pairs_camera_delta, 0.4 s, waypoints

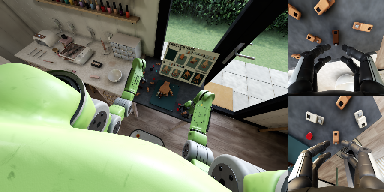R 318 133 766, -13 49 86, 38 83 -41, 27, tips 19 -22 146, 18 21 146, -18 22 147, -18 -22 146. L -61 -122 885, -11 36 93, -63 70 -35, 27, tips 19 22 146, 18 -21 146, -18 -22 146, -18 21 146. Base. Camera 794, 0 -44 -90

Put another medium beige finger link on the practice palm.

R: position x=+0 y=+1 z=-1 grip=+1 thumb thumb_x=+0 thumb_y=+0 thumb_z=+0 index index_x=+0 index_y=+0 index_z=+0 middle middle_x=+0 middle_y=+0 middle_z=-1 ring ring_x=+0 ring_y=+0 ring_z=+0 | L: position x=-1 y=+2 z=+6 rotation rx=-0.1 ry=-2.0 rz=-4.0 index index_x=+0 index_y=+0 index_z=+0 | base forward=+1 left=+0 turn_left=+0.0
